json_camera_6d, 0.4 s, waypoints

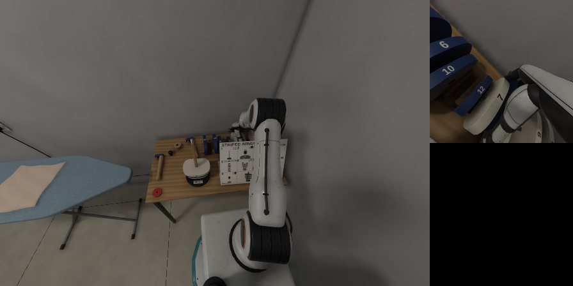R 179 -32 1135, 14 73 67, -23 -63 74, 136, tips 22 -24 170, 30 147 176, 5 161 173, -18 150 172, -40 147 145. Base. Camera 920, 0 -64 -77
{"arm": {"position": [0.179, -0.032, 1.135], "rotation": [-0.964, 0.255, -0.080, -0.229, -0.633, 0.740], "gripper": 0.136, "thumb": [0.022, -0.024, 0.170], "index": [0.030, 0.147, 0.176], "middle": [0.005, 0.161, 0.173], "ring": [-0.018, 0.150, 0.172], "little": [-0.040, 0.147, 0.145]}, "base": [0.000, 0.000, 0.000]}

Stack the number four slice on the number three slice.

{"arm": {"position": [0.179, -0.031, 1.137], "rotation": [-0.964, 0.253, -0.079, -0.228, -0.635, 0.738], "gripper": 0.136, "thumb": [0.021, -0.017, 0.171], "index": [0.031, 0.156, 0.173], "middle": [0.006, 0.150, 0.175], "ring": [-0.020, 0.164, 0.167], "little": [-0.045, 0.155, 0.140]}, "base": [0.000, 0.000, 0.000]}
